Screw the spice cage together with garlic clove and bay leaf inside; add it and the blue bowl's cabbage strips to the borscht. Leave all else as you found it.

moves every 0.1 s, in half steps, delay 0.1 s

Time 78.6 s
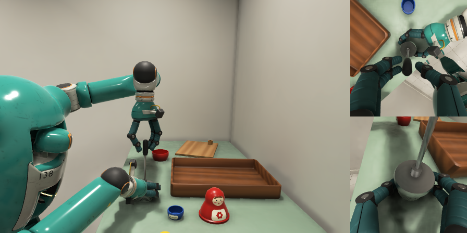C509 R474597439517553583598486488054t500472645i512548647m488539647e423581329 L478556438500600500443500418025t500522645i512479646m488479646e468506511

L503500499501394498500
L500500500500394500500e495482502
L502500501500392500500
L502498501500394500500
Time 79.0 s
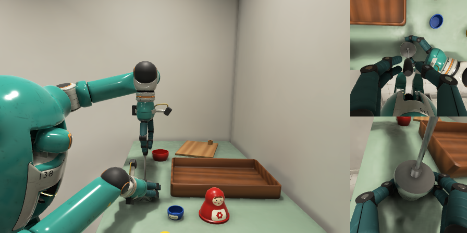C509 R474597439517553583598486488054t500472645i512548647m488539647e423581329 L478556438500600500509500400025t500522645i512479646m488479646e467504511

L502502501500394500500
L502500501500392500500e494480503
L501500503500392500500
L501500503500394500500
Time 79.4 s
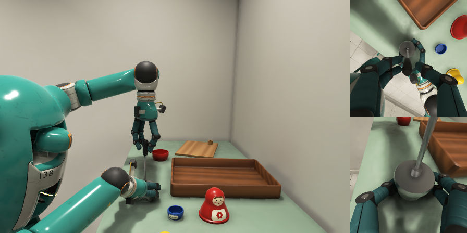C509 R474597439517553583598486488054t500472645i512548647m488539647e423581329 L478556438500600500578500437025t500522645i512479646m488479646e466500511

L501500503500394500500
L501500503500394500500
L499498502501394498500
L499500502500394500500e492478498
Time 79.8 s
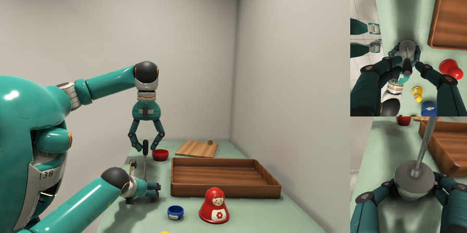C509 R474597439517553583598486488054t500472645i512548647m488539647e423581329 L479556439500600500599500513025t500522645i512479646m488479646e465497512

L499500502500394500500
L498500503500394500500
L498500503500394500500
L499500502500418500500
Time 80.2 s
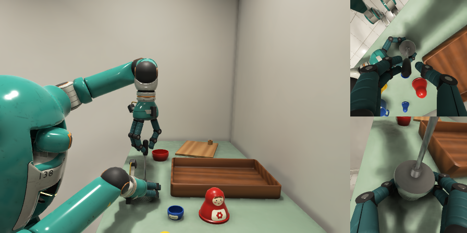C509 R474597439517553583598486488054t500472645i512548647m488539647e423581329 L478556439500600500559500580025t500522645i512479646m488479646e463493512

L500500500500460500500
L500500500
hold
L500500500500500500500
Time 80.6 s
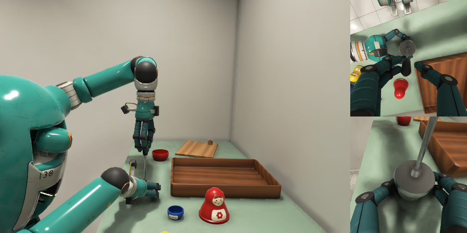C509 R474597439517553583598486488054t500472645i512548647m488539647e423581329 L478556439500600500526500597025t500522645i512479646m488479646e463491512

hold
hold
L500500500500502500500t500496500i500504500m500505500
hold
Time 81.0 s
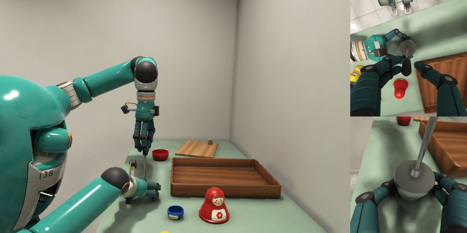C509 R474597439517553583598486488054t500472645i512548647m488539647e423581329 L478556439500600500526500597025t500522645i512479646m488479646e463491512

L500500500500504500500t500496500i500504500
L500500500500506500500t500496500i500505500m500505500
L500500500500510500500t500496500m500505500
L500500500500518500500t500496500i500505500m500505500
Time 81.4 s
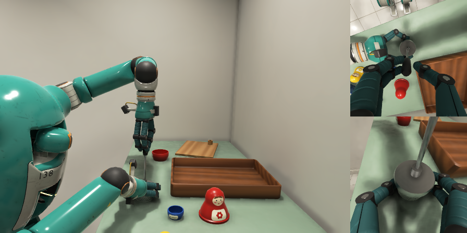C509 R474597439517553583598486488054t500472645i512548647m488539647e423581329 L478556439500600500528500596016t500517645i512484646m488484647e463492512

L500500500500534500500t500496500i500505500m500505500
L501500498500552500500t500499500i500501500m500501500
L501500498500576500500t500491496i500507497m500507497e503506499
L501500498500596500500t500481490i500514493m500514493
